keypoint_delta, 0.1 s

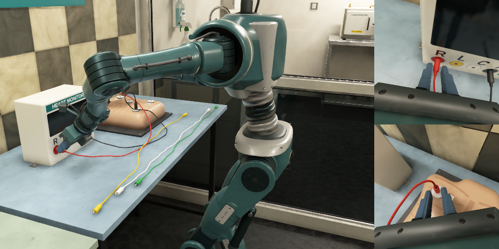R -358 419 1474, -68 67 -30, -40 1 92, 20. L -410 475 1062, -66 70 26, 36 0 93, 20. Base. Camera 538, 0 35 94, 100 -1 0

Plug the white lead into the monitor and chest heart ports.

R537475513507508503506507502 L521483495495500494499500493
